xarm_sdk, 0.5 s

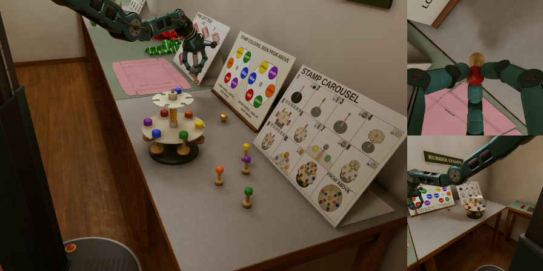R 476 496 977, 10 6 -99, -82 -56 -12, 16, tips 0 -16 151, 14 8 152, -14 8 151. Base. Camera 452 -903 1451, 4 87 -49, 100 -3 2
arm.set_servo_cartesian([475.8, 496.1, 977.2, -173.3, -0.2, -56.0])
arm.set_gripper_position(89)
arm.move_thumb(0.0, -16.0, 151.3)
arm.move_index(14.3, 8.2, 151.6)
arm.move_middle(-13.6, 7.9, 151.3)
base.move(0.0, 0.0, 0.0)

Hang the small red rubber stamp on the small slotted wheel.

arm.set_servo_cartesian([476.0, 496.6, 1017.1, -173.3, -0.2, -56.0])
arm.set_gripper_position(6)
arm.move_thumb(0.0, -10.1, 149.1)
arm.move_index(5.2, 3.2, 147.3)
arm.move_middle(-4.0, 2.7, 146.3)
base.move(-0.2, 0.0, 0.0)
